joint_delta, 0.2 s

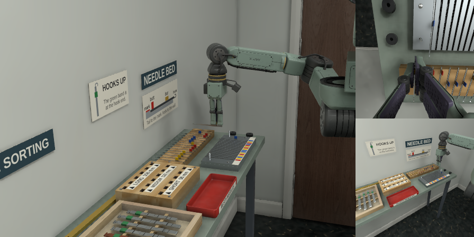R joints 79 100 -76 105 -76 100 -154, 655 -205 77, 1 0 -100, -3 100 0, 1. Torso joints 579. Base. Camera 220 1232 523, 37 -89 -28, -93 -37 -3

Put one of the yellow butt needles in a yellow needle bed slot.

R553496525598527501549499 B500500500
